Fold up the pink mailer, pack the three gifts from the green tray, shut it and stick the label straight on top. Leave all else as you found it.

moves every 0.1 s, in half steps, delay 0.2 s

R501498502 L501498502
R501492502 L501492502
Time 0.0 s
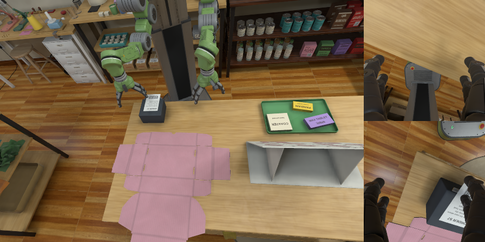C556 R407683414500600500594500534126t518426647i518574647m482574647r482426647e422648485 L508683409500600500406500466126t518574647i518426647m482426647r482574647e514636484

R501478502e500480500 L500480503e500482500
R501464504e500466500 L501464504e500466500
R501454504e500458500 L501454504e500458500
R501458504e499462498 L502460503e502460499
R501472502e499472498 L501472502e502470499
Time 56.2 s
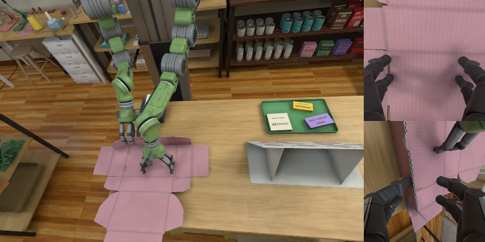C556 R411688355497584446484447417042t519470647i518528647m482528647r482448648e395659459 L445702323496594465400498505110t519563647i518437647m482436646r482565646e471640417

R466518497532536483500r500513499
R474518501526540482500t499504499r500506499 Lm500503501r500502501
R480516502520542484500t500504499 L496546508
R485514506511546485500e499494491
R490510507504546485500e499502506 Lr500501501
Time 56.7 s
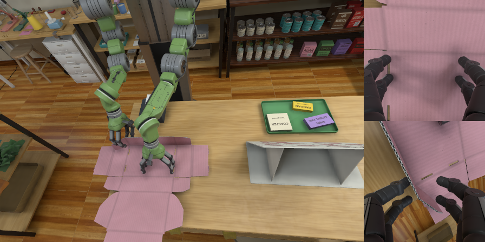C556 R404691356499595469454472416041t518471647i518528647m482528647r482471647e394652448 L445702323497594465400498505110t519563647i518437647m482436646r482565646e471639417

R492510510502548486500t500504499e498504511
R492510510502548486500 Lm500504501
R492510510501548487500
R491510508501544487500t500505499 Lm500505502r500501502
R495508503501528492500 Lr500500502
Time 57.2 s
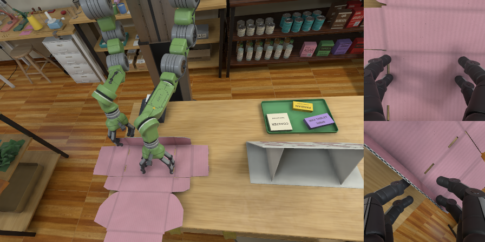C556 R402693359499596472421482442041t518471647i518528647m482528647r482472647e394652450 L445702323497594465400498505110t519563647i518437647m482436646r482564646e471640417

R494506499500512497500t501505499
Lm500506501
Lr500500502
hold
Rt500505499 Lr500499502
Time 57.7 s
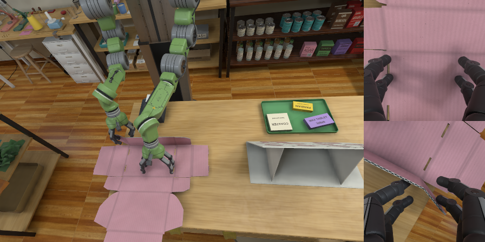C556 R402693360499596472412486456041t518471646i518528647m482528647r482472647e394652451 L445702323497594465400498505110t519563647i518437647m482436647r482564646e471640417

hold
R497504495500496500500 Lm500506502
R505502489496476508500
R516498484493454517500 Lm500507502r500498502
R521494481490442521500
R525492480486440522500t501502500
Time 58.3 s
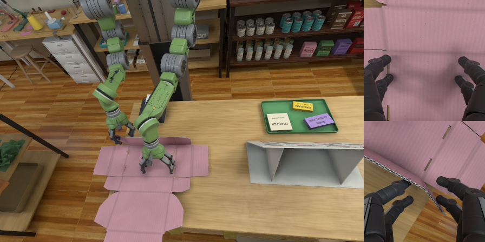C556 R403693359498595469418481446038t518474646i518528647m482528647r482472647e394653451 L444702323497594465400498505110t519563647i518437647m482436647r482564646e471640417

R529492485478444525500t501501500 Lm500508501
R535492490471452528500t501500501
R537492494465458530500
R538492495460458530500t500499500 Lr500498502
R538492495457458530500
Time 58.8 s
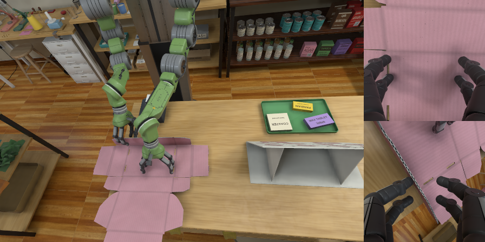C556 R412689356495585447465449422038t519474647i518528647m482528647r482472647e395659459 L444702323496594465400498505110t519563647i518437647m482437646r482564646e471640417

R535494495461462527500
R523496494475476517500
Rt500501500
hold
R497504492500500500500 Lm500507502r500497503
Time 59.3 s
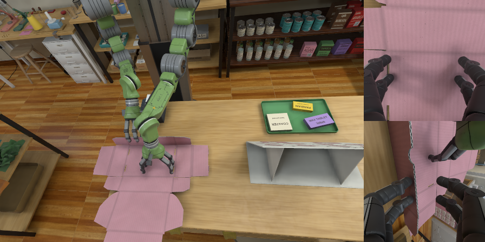C556 R420686356497567426497426433040t519472647i518528647m482528647r482471647e393663470 L444702323496594465400498505110t519563647i518437647m482437646r482564646e471640417

hold
hold
R493506473502502499500t499501500r500502500 Lr500497502
R490506451
R490514441
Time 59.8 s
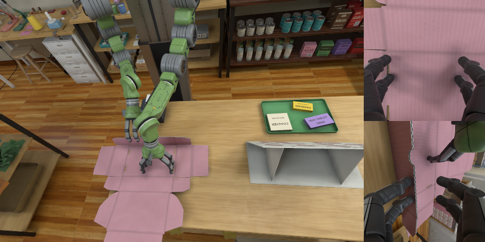C556 R420686354496567426497425433040t519472647i518528647m482528647r482471647e393663469 L444702323496594465400498505110t519563647i518437647m482437647r482563647e471640417

R493522444
R493528451t500499500 Lm500506501
R494528460499500498500r500504500
R496520473r500505500
Rt501500500r500505500 Lr500496502
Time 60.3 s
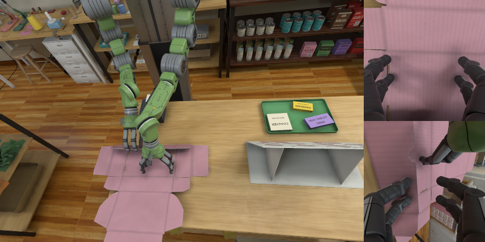C556 R418690342496567426496426433040t518472647i518528647m482528647r482470646e396663459 L444702323496593465400498505110t519563647i518437647m482437647r482564647e471640417

hold
Rr500504500
R498512487 Lm500505501
hold
hold
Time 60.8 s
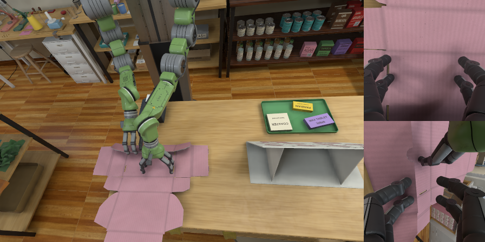C556 R418690342496567426496426433040t518472646i518528647m482528647r482473646e396663459 L444702323497593464400498504110t519563647i518437647m482438647r482563647e471640417

Rr500501500
hold
hold
Rt501500501
Rr500500501
hold
Lm500504502
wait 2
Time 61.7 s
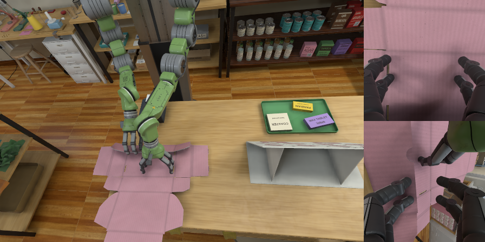C556 R418690342497567426496426433040t519472647i518528647m482528647r482473647e396663459 L444702323497593464400498504110t519563647i518437647m482438647r482563647e471640417

Lm500504501
R500510493r500499500
R500494517
R500480546 Lm500504500
R499484564500494500500 Lr500497502
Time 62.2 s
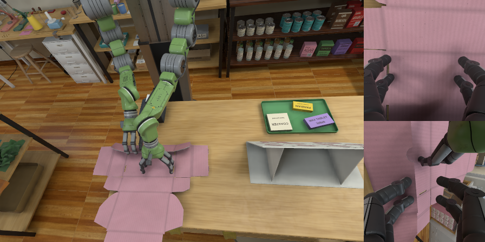C556 R418689343497567426496426433040t519473647i518528647m482528647r482473646e396663460 L444702323497593465400498505110t519563647i518437647m482437647r482563647e471640417

R492496569500482500500t499500500
R479506564500462500500r500498501 Lr500496502
R468510556502448499500r500499500
R476506532500462500500
R490502507500484500500r500501500
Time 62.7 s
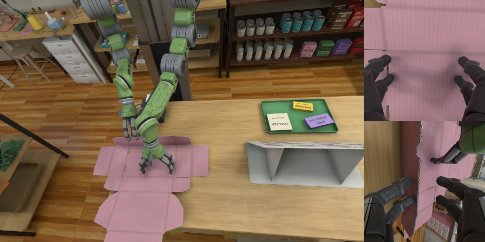C556 R415687362517567427515425435040t518472647i518528647m482528647r482471647e390663479 L444702323497594465400498505110t519563647i518437647m482437646r482563646e471640417

R499504496 Lm500504501
hold
hold
hold
R497504495
R495506493
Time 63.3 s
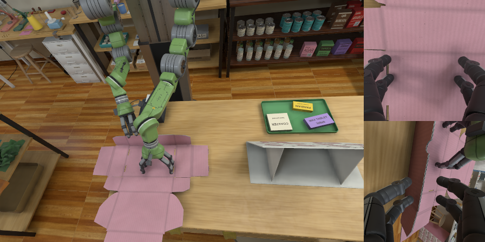C556 R415687362519567428517425436040t518472647i518528647m482528647r482472647e390663481 L444702323497594465400498505110t519563647i518437647m482437646r482563646e471640417

hold
Lm500504502
hold
Lr500497503
hold
R498502494e500510497 L501546509m500504501
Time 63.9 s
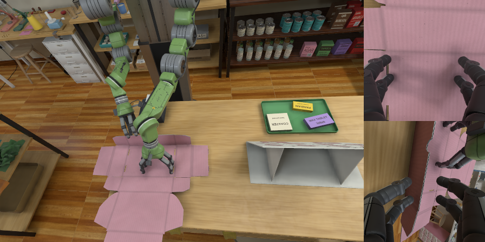C556 R414687362519567428517425436040t518472647i518528647m482528647r482472647e390663480 L444702323497594465400498505110t519563647i518437647m482437647r482563646e471639417

Re501516494
Re501522494 Le491528504
Re501524494 L500546507e490532502
R498502497e501528492 Le490536502
Re500530490 Lm500503500e491538504
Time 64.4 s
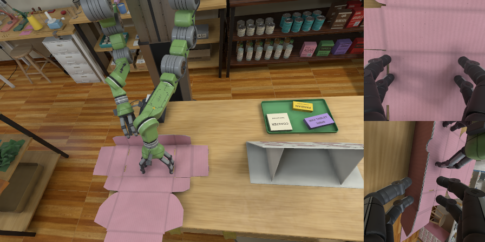C556 R414687362519567428517425436040t518472647i518528647m482528647r482472647e390667479 L444702323497594465400498505110t519563647i518437647m482437647r482563647e471643417

Re502530489 Le489538505
Re502528489 Le490536502
Re502524489 Le490534502
Re502520489 Lr500496502e490530502
Re501518492 Le490526502
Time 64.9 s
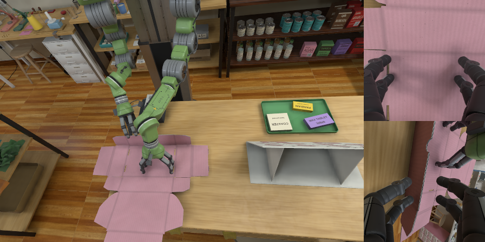C556 R414687362519567428517425436040t518472647i518528647m482528647r482472647e390675477 L444702323496594465400498505110t519563647i518437647m482438646r482563647e471649417

R499504496e501514492 Le490526502
Re501512494 Le490524502
Re501510494 Lm500502501e490522502
Re501510494 Le490520502
Re500508497 L500546507e490520502
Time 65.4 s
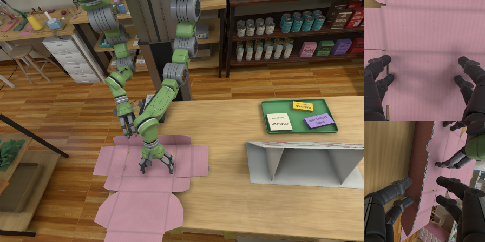C556 R415687362519567428517426436040t518472647i518528647m482528647r482472647e391679475 L444702323496594465400498505110t519563647i518437647m482437646r482563647e471653417

R498504497e500506497 Le491518504
Re500506497 L500548507e491518504
Re500506497 Le491518504
Re500504497 Le491518504
hold
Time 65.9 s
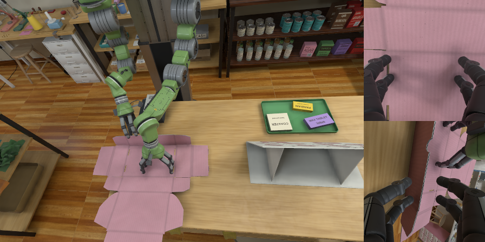C556 R414687362519567428517426435040t518472647i518528647m482528647r482472647e391681474 L444702323497593465400498505110t519563647i518437647m482437647r482563646e471654417

Re500502500 Le491516504
Lm500502501r500495502
R498502497502502499500t500499500i500501500m500501500r500498500 L500548507502500486500
R491498501516520481500t500493500i500507500m500507500r500493500 L500548507505500487500
R485494506534542464500t500488500i500512500m500512500r500487500 L500548507508500487500
R481488508542554456500t500484500i500517500m500517500r500483500 L500548507510500486500
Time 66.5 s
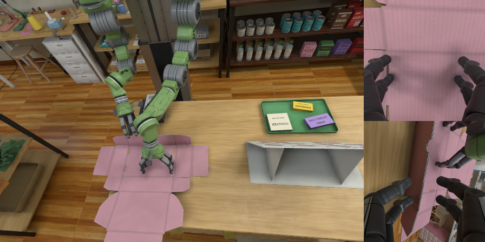C556 R414687363519569430510428432043t518470647i518529647m482530647r482470647e391680473 L444702323497594465400498505110t519563647i518437647m482437647r482563646e471654416

R480488509543556453500t500482500i500518500m500518500r500482500 L500548507510500486500
R478488510545556452500t500486500i500515500m500515500r500486500 L500548507510500486500
R478488510545556452500t500492499r500491499 L500548507510500486500r500496503
R478488510545556452500 L500548507511500488500
R478490510545556452500 L500548507511502488500
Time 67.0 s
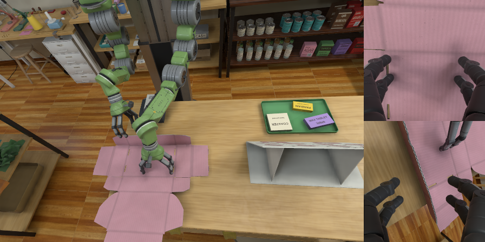C556 R409683367522584450447467422088t518448647i518552647m482552647r482449647e391670464 L444703323497596472400498504110t519563647i518437647m482437647r482563646e470650412

R478488510543556453500e489468474 L501548509510502486500
R478488510543556453500e485484471 L501548509510500486500
R478490510545556452500e485478479 L501548509510500486500e488508496
R476492512544554455500 L501548509510502486500
R478506510539546461500
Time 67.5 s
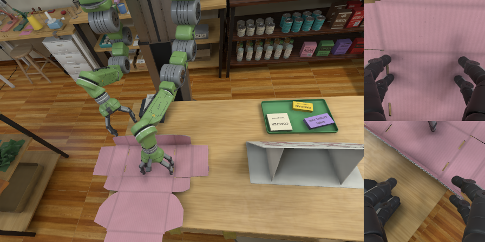C556 R404680371540587469413525458090t518447646i518553647m482553647r482447646e388661457 L444703322497598480400498504110t519563647i518437647m482437647r482563646e469646408

R481524508529536468500
R485548503516522481500 L501546512m500502500
R486568498 Lr500495503
R489556481
R494526460e493514469
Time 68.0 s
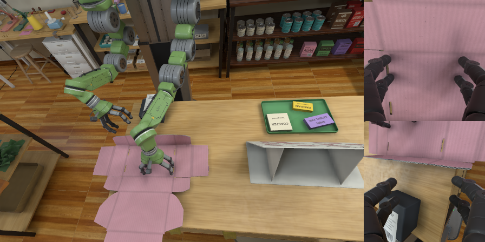C556 R400686374552582475415552490090t518447646i518553647m482553647r482447646e386661459 L444703322498598482400498504110t519563647i518437647m482437647r482564646e469645406

R498506448e490506454 Le489514508
R498502445 Lm500501501
R507500444
R521502449 Lr500494503
R533498460498502501500
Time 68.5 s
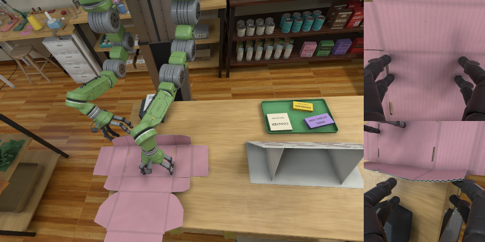C556 R399691363552582476415551490090t518447646i518553647m482553647r482447646e384661448 L444703322497598482400498505110t519563647i518437647m482437646r482564647e469644406

R541498474498502504500 Lr500494502
R545498495497502507500
R548498513499502508500
R550498519505504511500i500498500
R550496512511504512500i500497500
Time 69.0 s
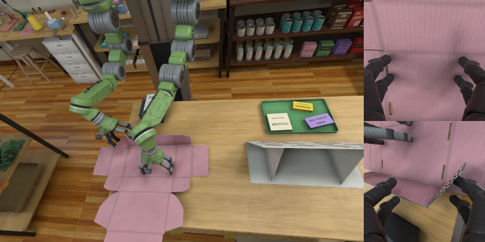C556 R409691357549583474413548491092t518447646i518555647m482553647r482447646e387661446 L444703322498598482400498505110t519563647i518437647m482437647r482563646e469644406

R552496498516502509500i500495500
R554492487519500503500
R555490481519500503500i500494500m500495500 Lr500495503
R553490482517500503500i500494500
R535494490511500502500i500494500m500496500
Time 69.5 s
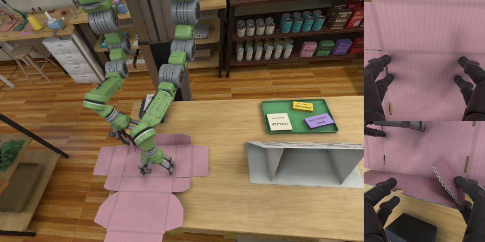C556 R424689357541590485409541499092t518447646i518555646m482555646r482447646e393655440 L444703322498598482400498505110t519563647i518437647m482437647r482563646e469644406

hold
hold
R497502495
R495500486i500499500 Lr500494503
R493498473i500500501
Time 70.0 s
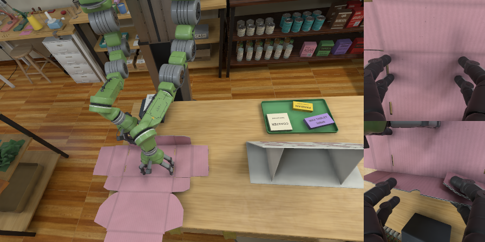C556 R428688356540591490408540501087t518447646i518550646m482551646r482447646e395652436 L444703322498598482400498505110t519563647i518437647m482437647r482563646e469644406

R492498467i500501501m500501500
R492498467i500501501 Lm500501500
R494498477i500501500
R495496486i500501500m500503501 Lr500493503
R482480503498498497500e492502506
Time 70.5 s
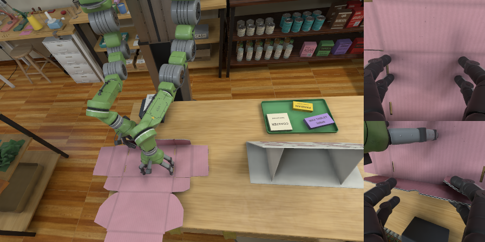C556 R427688351540591491408540502088t518447646i518551647m482551646r482447646e395650430 L444703322498598482400498504110t519563647i518437647m482438647r482564646e469644406

R466460514497496495500t500503500i500499499m500498500r500503500 Lr500492503
R450446513497496495500t500509500i500493499m500491499r500508500
R442438497495498496500t500512500i500489500m500490499r500513500 Lr500491503
R433460459481498497500t500510500i500487500m500489500r500513500 Lm500500501
R427492419465498495500t500506500i500487500m500488500r500512500 Lr500491503
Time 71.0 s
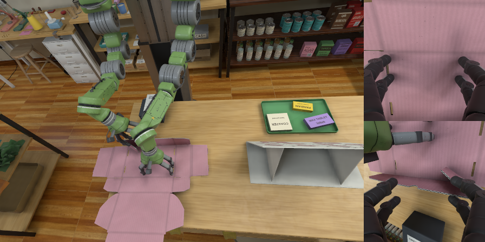C556 R418677352543589488410544500076t518455646i518546646m482545646r482454646e391646432 L444703322498598482400498504110t519563647i518437647m482437646r482564646e469644406

R424510397456498496500t500504500i500488500m500488500r500512500
R421512394453498499500t500505500i500489500m500489500r500511500 Lr500491503
R422512396450498498500t500510500i500495500m500495500r500505500 Lr500491503
R424514397452500497500t500507500i500499500m500499500r500501500 Lr500491503
R433532410462500497500t500507499i500488498m500488498r500512498
